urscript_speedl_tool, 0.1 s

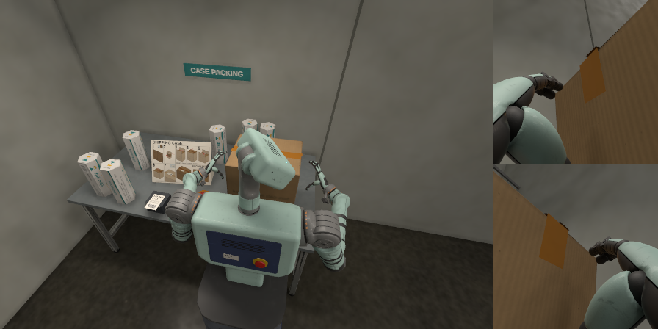R 308 810 882, -82 24 51, 11 -82 56, 81, tips 12 -31 89, 18 110 90, 3 110 91. L -113 812 965, 95 25 16, -12 82 -56, 81, tips 13 31 89, 18 -110 90, 3 -111 91. Base. Camera 1157, 0 64 77, 100 0 0

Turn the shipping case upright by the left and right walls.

speedl(in_tool([-0.082, -0.108, 0.121, -0.09, 0.00, -0.20]), a=5) # right
rq_move(0) # right
set_thumb([0.000, 0.000, 0.000]) # right
set_index([0.000, 0.000, 0.000]) # right
set_middle([0.000, 0.000, 0.000]) # right
speedl(in_tool([-0.090, 0.099, 0.110, 0.09, -0.01, 0.20]), a=5) # left
rq_move(0) # left
set_thumb([0.000, 0.000, 0.000]) # left
set_index([0.000, 0.000, 0.000]) # left
set_middle([0.000, 0.000, 0.000]) # left
set_base([0.000, 0.000, 0.00])
